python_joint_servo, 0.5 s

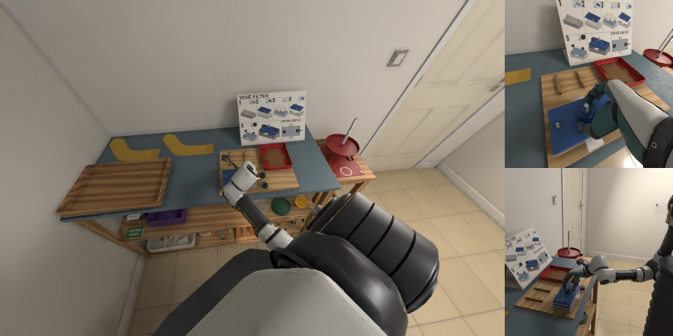R joints 0 6 99 -26 -64 91, 480 -339 895, 50 14 -85, 27 -96 0, 46, tips 15 16 124, 23 77 125, 6 77 125, -10 40 63, -22 39 59. Torso joints 440. Base. Head -41 50. Camera 50 -54 1539, 49 -42 -77, -65 -76 0
arm.servo_j([0.007, 0.106, 1.723, -0.454, -1.113, 1.589])
arm.gripper.move(0.046)
arm.move_thumb(0.015, 0.016, 0.124)
arm.move_index(0.023, 0.077, 0.125)
arm.move_middle(0.006, 0.077, 0.125)
arm.move_ring(-0.010, 0.040, 0.063)
arm.move_little(-0.022, 0.039, 0.059)
torso.move(0.440)
base.move(0.000, 0.000, 0.000)
head.move(-0.711, 0.868)

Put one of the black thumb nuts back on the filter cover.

arm.servo_j([-0.051, 0.239, 1.955, -0.274, -1.285, 1.355])
arm.move_thumb(0.016, 0.016, 0.124)
arm.move_middle(0.006, 0.078, 0.125)
arm.move_ring(-0.010, 0.040, 0.065)
arm.move_little(-0.021, 0.039, 0.060)
